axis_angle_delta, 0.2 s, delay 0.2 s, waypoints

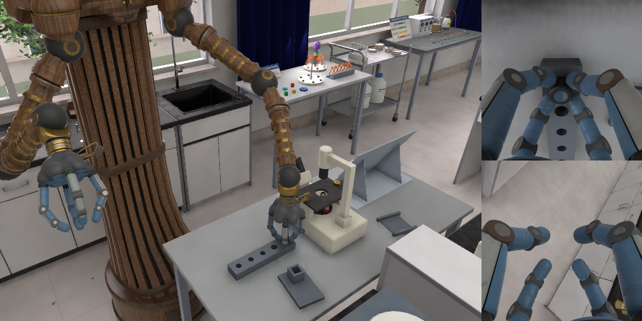R 622 -521 468, 67 -21 -71, -20 -98 10, 50, tips 0 -35 179, 35 0 179, 0 35 179, -35 0 179. L 768 141 58, 0 0 -100, 84 55 0, 28, tips 0 22 181, 24 0 180, 0 -25 181, -23 0 180. Base. Camera 1412 -750 1073, -60 61 -52, 72 70 -2

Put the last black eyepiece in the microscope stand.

right position: 0.1 0.0 0.0; rotation: 0.29 0.92 -0.28 0.6; gripper: 5.0; thumb: 0.0 0.0 0.0; index: 0.0 0.0 0.0; middle: 0.0 0.0 0.0; ring: 0.0 0.0 0.1
left position: -0.5 0.4 6.1; rotation: -0.55 0.83 0.14 0.5; gripper: 1.1; thumb: 0.0 -1.2 -0.7; index: -1.8 0.0 -0.9; middle: 0.1 1.9 -1.0; ring: 1.5 0.0 -0.9
base: 0.0 0.0 0.0
